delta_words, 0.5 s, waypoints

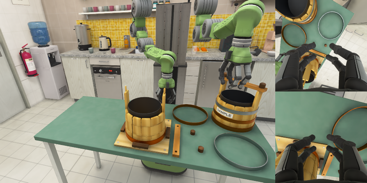R 154 462 836, -1 100 0, 100 1 -3, 30, tips 18 -23 146, 18 23 147, -18 23 147, -18 -23 146. L 375 256 591, -1 100 1, 14 1 -99, 36, tips 19 29 146, 18 -22 146, -18 -23 146, -18 22 146. Base. Camera 1370, -2 43 90, 100 4 0

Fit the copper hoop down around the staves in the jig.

R right 55 down 50 near 1 cw 5 open 1t500500500i500500500m500500500r500499501 L right 64 up 3 near 15 cw 21 close 5t500494501i500500500m500500500r500501500 B500500500
